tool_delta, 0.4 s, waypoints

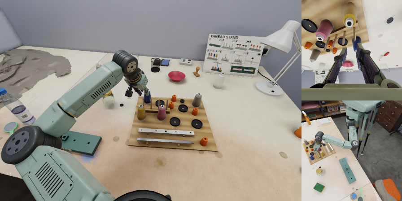R -36 436 543, 22 88 42, -89 0 46, 26. Base. Camera 1347, 0 67 74, 100 0 0

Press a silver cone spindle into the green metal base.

R515511545 B500500500
